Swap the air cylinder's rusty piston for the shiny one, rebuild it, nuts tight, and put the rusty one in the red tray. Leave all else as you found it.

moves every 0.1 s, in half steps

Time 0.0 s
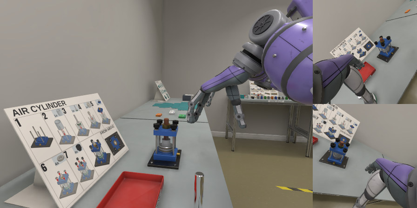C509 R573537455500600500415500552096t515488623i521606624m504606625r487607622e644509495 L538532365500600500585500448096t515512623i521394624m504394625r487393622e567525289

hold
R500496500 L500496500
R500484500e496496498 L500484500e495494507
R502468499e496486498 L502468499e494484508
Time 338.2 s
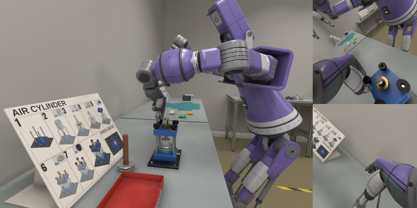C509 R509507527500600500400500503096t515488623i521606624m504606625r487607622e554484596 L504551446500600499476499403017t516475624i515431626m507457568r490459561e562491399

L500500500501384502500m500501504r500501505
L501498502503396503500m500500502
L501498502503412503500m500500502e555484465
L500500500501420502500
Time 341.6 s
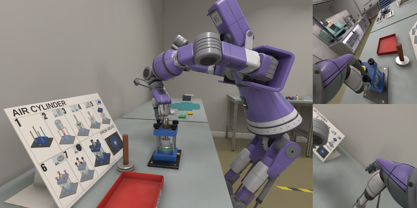C509 R509507527500600500400500503096t515488623i521606624m504606625r487607622e554484596 L504552446501600500457501590009t515470624i516437625m507456570r490460562e546482424

L500500500500544500500m500500497r500500497
L500500500500576500500m500500497r500500497
L500500500500600500500e531476454
L500500500500612500500i502517494m500500497r500499498
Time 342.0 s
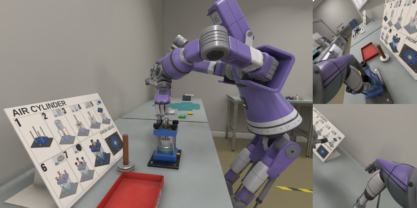C509 R509507528500600500400500503096t515488623i521606624m504606625r487607622e554484596 L504552446500600499518501598009t515470624i516437625m507456567r490460558e550477418

L500502500502612499500
L500502500502612499500t503483495m500500497r500499498
L503500500503612500500e574522411
L503500500503614500500e584544408
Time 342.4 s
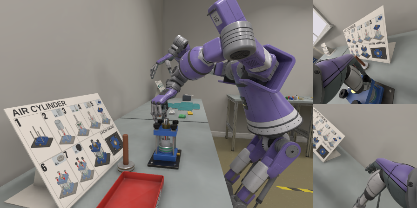C509 R509507527500600500400500503096t515488623i521606624m504606625r487607622e554484596 L504552446500600500586500551009t515470624i516436625m507456563r490459556e563478401

L500502500501610502500m500499499r500498499
L500502500501604502500
L502500499502592499500
Re500498500 L502502499502584499500e537506478
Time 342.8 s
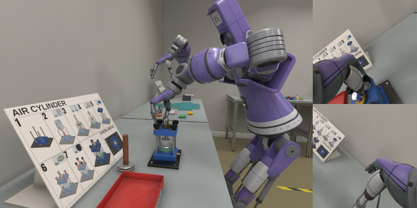C509 R509507527500600500400500503096t515488623i521606624m504606625r487607622e554484596 L504552446500600499597500477009t515469624i516436625m507455563r490457555e578485388

L502502499502576499500
L502500499502570499500
L500502500502570499500
L500502500502570499500
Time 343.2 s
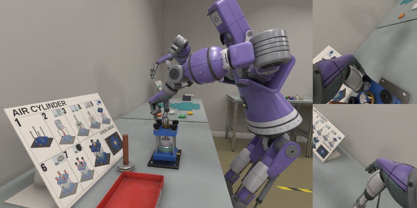C509 R509507527500600500400500503096t515488623i521606624m504606625r487607622e554483596 L504552446500600499571500430009t515469624i516436625m507455563r490457555e580486387

L502500499502574499500
L500500500502572499500
L500500500502564499500
L500500500501556502500
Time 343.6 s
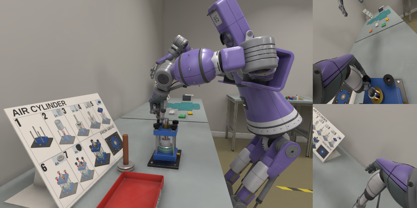C509 R509507527500600500400500503096t515488623i521606624m504606625r487607622e554483596 L504552446500600501528501404009t516470624i516436625m507455563r490457555e574490390

L501500502500554500500
L501500502500554500500e463502527
L500500500500554500500
L500500500498554501500
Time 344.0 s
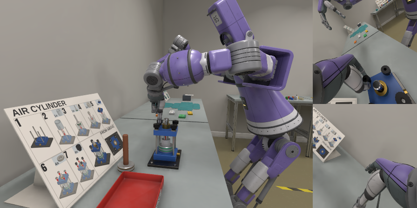C509 R509507527500600500400500503096t515488623i521606624m504606625r487607622e554484596 L504552446500600501487501401009t516470624i516436625m507455563r490457555e566492396

L501500502497554500500
L503500500499554498500
L502500499500554500500e459498541
L500500500498552501500
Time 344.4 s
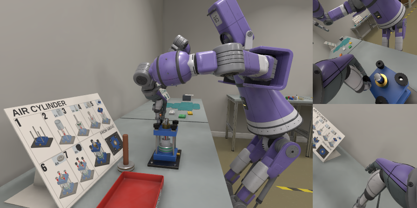C509 R509507527500600500400500503096t515488623i521606624m504606625r487607622e554484596 L504552446500600501453501412009t518470624i516437625m507455563r490457555e557493404

L498500501498552501500
L498500501499554498500t497483494
L498500501497554500500
L498500501498548501500
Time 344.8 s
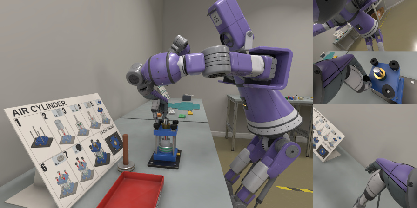C509 R509507527500600500400500503096t515488623i521606624m504606625r487607622e554484596 L504552446500600501419501441009t520470624i516437625m507455563r490457555e550493413

L500500500498534501500t495484494e481494527
L500500500498522501500
L500500500498520501500
L500500500499518498500t494484495
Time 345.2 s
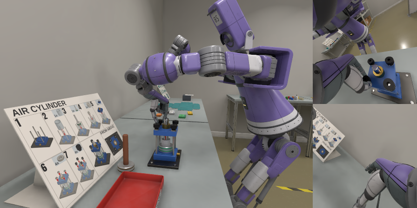C509 R509507527500600500400500503096t515488623i521606624m504606625r487607622e554483596 L504552446500600501410501456009t520470624i515437625m507455563r490457555e548493417

L500500500499518498500
L500500500498518501500
L500500500498518501500
L500500500500518500500t493484495i503517494
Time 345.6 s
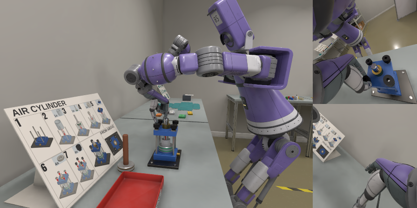C509 R509507527500600500400500503096t515488623i521606624m504606625r487607622e554483596 L504552446500600500405501468009t519470624i515437625m507455563r490457555e546493419

L498500501500518500500
L498500501500518500500
L500500500500518500500
L500500500500518500500
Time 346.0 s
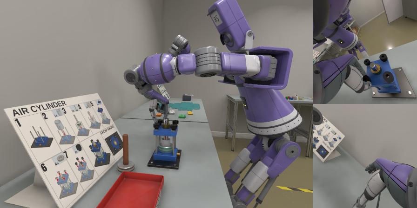C509 R509507527500600500400500503096t515488623i521606624m504606625r487607622e554483596 L504552446501600501402501480008t519470624i515437625m507455563r490457555e545493421

L500500500500518500500t492484495
L500500500500520500500e494492511
L500500500498520501500
L500500500500492500500
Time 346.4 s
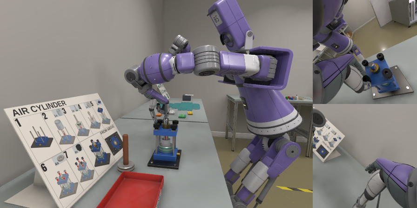C509 R509507528500600500400500503096t515488623i521606624m504606625r487607622e554484596 L504552446500600500400500493009t517470624i515437625m507455563r490457555e545492423

hold
hold
hold
hold
L501500502500500500500t497491497i502510497
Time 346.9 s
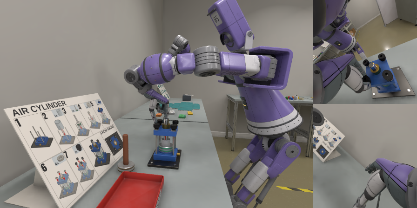C509 R509507527500600500400500503096t515488623i521606624m504606625r487607622e554484596 L504552446501600501401501486009t516470624i515437625m507455563r490457555e545492422

L501500502500498503500t500499500i500501500
L500500500500502503500t500501500i500499500
L500498500500506500500t500501500i500498500
L500490500t499502500i500498500
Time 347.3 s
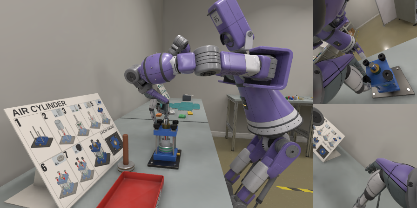C509 R509507528500600500400500503096t515488623i521606624m504606625r487607622e554484596 L504552446500600501401500488012t516472624i515435625m507455563r490457555e545492422

L500480500500496500500t499502500i500498500
L500470500500482500500t500502500i500498500
L500466500500464500500t500502500i500498500m500501505r500502504
L500466500500434500500i500498500m500502507r500501505
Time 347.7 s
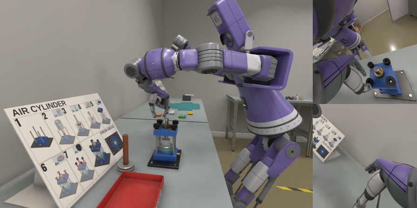C509 R509507528500600500400500503096t515488623i521606624m504606625r487607622e554484596 L504545446499600500405500468015t516474624i515432625m507456566r490458558e546490420

L500468500500408500500m500502507r500501505
L502470499500394500500i500499500m500500505r500501505e553488424
L505474496500390500500m499499504r500501505e565486416
L512484495502392499500m500500502r500501504e582492412
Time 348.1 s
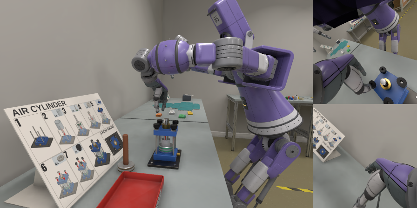C509 R509507527500600500400500503096t515488623i521606624m504606625r487607622e554484596 L505539446500600499456499410016t516475624i515431625m506457572r490459564e557488405

L519492497503390500500m500500502e597496410
L526502496501392502500e602498419
L529506493501394502500e601504430
L527506495501402502500e592508451
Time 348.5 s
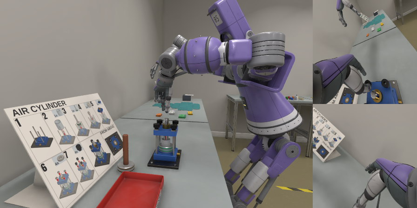C509 R509507527500600500400500503096t515488623i521606624m504606625r487607622e554484596 L510540444500600498535498406016t516475624i515431625m507457574r490460566e578487388

L526508496503408500500e577506464
L526508496503414500500
L524506497501416502500
L524508497500416500500
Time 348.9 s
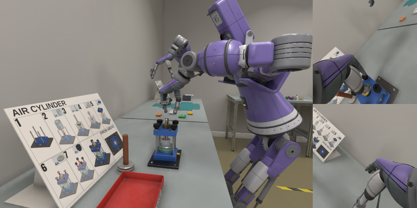C509 R509507527500600500400500503096t515488623i521606624m504606625r487607622e554483596 L516541444500600499584499446016t516475624i515431625m507457574r490460566e591489382

L524508497500414500500
L523506496501410502500
L517510495501406502500
L510518496500398500500
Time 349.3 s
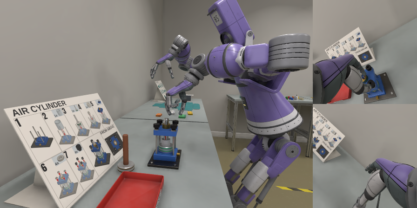C509 R510507527500600500400500503096t515488623i521606624m504606625r487607622e554483596 L520543443500600501599500512016t516475624i515431625m507457574r490460566e590489382

L504524499500412500500
L500530500497436500500
L500532500499462498500
L502532499
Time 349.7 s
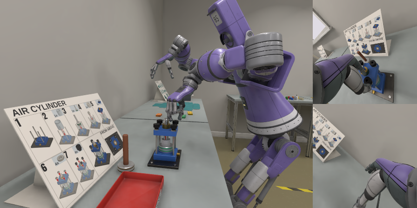C509 R509507528500600500400500503096t515488623i521606624m504606625r487607622e554483596 L521550443500600501586500551016t516475624i515431625m507457574r490460566e577488389

L502524499
hold
Lt499501500
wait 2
Lt500495500i500504500
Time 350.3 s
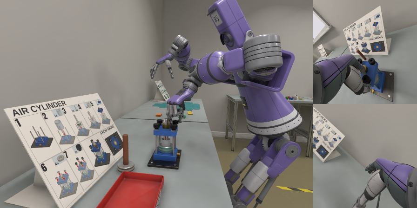C509 R509507527500600500400500503096t515488623i521606624m504606625r487607622e554483596 L521552443500600500586500551016t515476624i515431625m507457574r490460566e576489389

hold
Lt500495500i500504500
Lt500496500i500504500
Lt500499500i499500500
L500502500t501494498i501506498
